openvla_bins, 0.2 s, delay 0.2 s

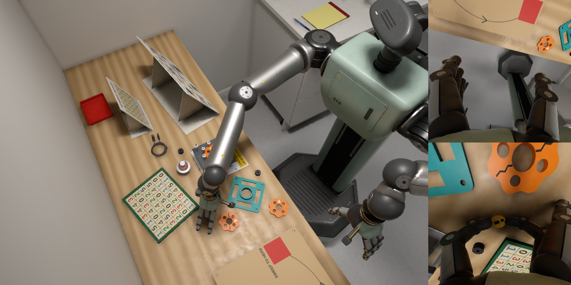R -9 262 1266, 4 53 85, -32 81 -49, 20, tips 0 -22 129, 23 95 136, 0 16 131, -23 95 135. L 403 260 930, 3 51 86, -60 -67 42, 126, tips 0 76 145, 23 -74 147, 0 -74 147, -23 -74 147. Base. Camera 1222, -4 -51 -86

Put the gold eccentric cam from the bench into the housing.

128 126 124 128 128 128 10 128 128 128 128 126 129 128 128 128 128 128 128 128 128 128 128 128 128 255 128 128 128 128 128 128 128 128 128 128 128 128 128 128 128
